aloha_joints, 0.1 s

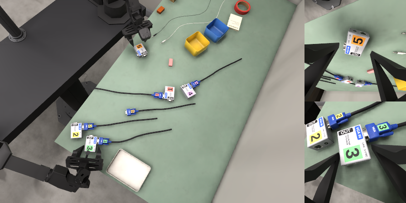R joints 18 53 63 43 83 60, 496 -185 15, -40 59 -70, 83 56 0, 66. L joints 20 -10 143 2 33 -5, 318 372 65, 22 -10 -97, 40 92 0, 66. Camera 732 -132 992, -16 30 -94, 78 63 7
[0.351, -0.180, 2.493, 0.028, 0.583, -0.080, 1.00, 0.309, 0.930, 1.105, 0.759, 1.442, 1.046, 1.00]

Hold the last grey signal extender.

[0.352, -0.127, 2.507, 0.028, 0.519, -0.080, 1.00, 0.309, 0.930, 1.105, 0.759, 1.442, 1.046, 1.00]
